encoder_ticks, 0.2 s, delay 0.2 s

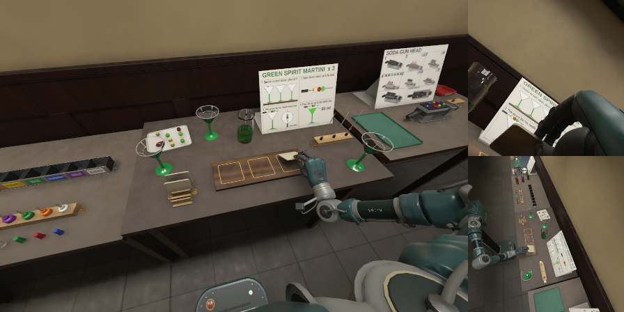R joints 64 79 -124 106 -77 -76 154, 489 -370 895, 91 -1 -42, 42 0 91, 0, tips 15 40 124, 24 55 125, 6 54 125, -10 43 56, -22 42 51. Torso joints 697. Base. Head -13 49. Camera 128 -23 1414, 63 -14 -76, -22 -98 0
2772,2945,636,3248,1177,1178,3802,0,15,40,124,24,55,125,6,54,125,-10,43,56,-22,42,51,697,0,0,2048,1904,2609

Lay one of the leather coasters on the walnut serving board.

2768,2940,635,3246,1181,1174,3800,0,16,48,122,23,51,124,6,50,123,-10,43,56,-22,42,50,697,0,0,2048,1903,2608
